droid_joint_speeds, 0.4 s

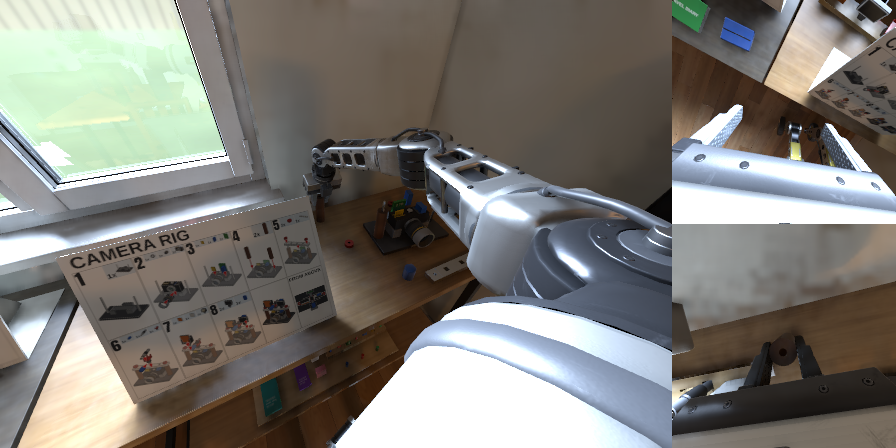R joints 80 41 -100 46 -92 55 24, 627 -421 89, 33 -9 -94, -27 -96 -1, 31. L joints 137 64 -119 116 -72 89 48, 392 281 338, 15 0 -99, 0 -100 0, 110. Torso joints 417. Base. Head -40 41. Camera 104 -54 538, 58 -48 -66, -64 -76 0

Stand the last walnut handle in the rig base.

[0.09, 0.10, -0.01, 0.15, -0.03, 0.07, 0.06, 0.76, 0.00, 0.00, 0.00, 0.00, 0.00, 0.00, 0.00, 0.00, 0.000, 0.000, 0.000, 0.000, 0.00, 0.00]
